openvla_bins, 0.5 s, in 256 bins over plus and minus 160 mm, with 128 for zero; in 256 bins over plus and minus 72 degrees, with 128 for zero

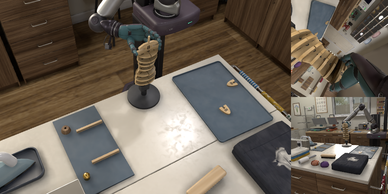R 6 -181 1187, 47 68 -56, 88 -30 38, 85, tips 16 -2 125, 21 97 126, 4 98 126, -12 96 122, -27 94 107. Base. Camera 1950, 1 -66 -75

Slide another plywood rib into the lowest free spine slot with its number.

128 128 128 128 128 128 186 128 128 128 128 128 128 128 128 128 128 128 128 128 128 128 128 128 128
